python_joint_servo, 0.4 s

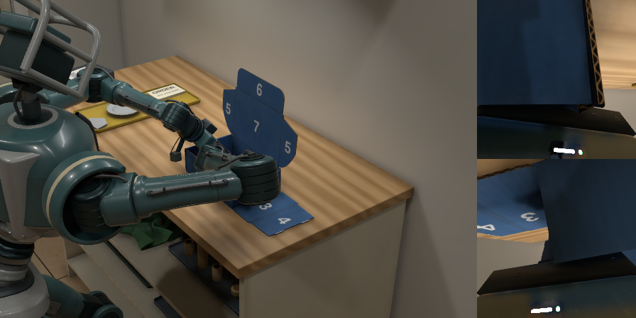R joints 102 37 -117 119 33 -67 101, 537 -126 44, 79 3 -61, -3 100 1, 2. L joints 82 31 -90 107 38 -83 73, 558 104 33, 69 8 -72, 4 99 16, 22. Torso joints 257. Base. Camera -378 -1295 964, 51 71 -50, 81 -58 0
right.servo_j([1.786, 0.650, -2.034, 2.071, 0.580, -1.175, 1.757])
right.gripper.move(0.002)
left.servo_j([1.427, 0.544, -1.566, 1.859, 0.670, -1.455, 1.268])
left.gripper.move(0.022)
torso.move(0.257)
base.move(0.000, 0.000, 0.000)

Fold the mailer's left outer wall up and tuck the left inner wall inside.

right.servo_j([1.767, 0.647, -2.050, 2.068, 0.573, -1.166, 1.760])
right.gripper.move(0.000)
left.servo_j([1.427, 0.539, -1.536, 1.824, 0.772, -1.455, 1.222])
left.gripper.move(0.019)
torso.move(0.255)
